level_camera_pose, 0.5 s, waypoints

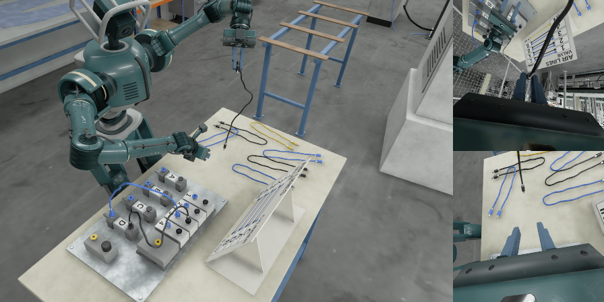R -38 883 981, 34 73 58, 86 0 -50, 35. L 73 540 1056, -1 72 -70, 100 1 0, 11. Base. Camera 1038, 4 66 75, 100 -6 0
R491721495534573558586500450035 L518635514499572430600501500011 B500500500

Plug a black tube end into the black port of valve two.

R495725502534574558586500450035 L522652514500573431600501500000
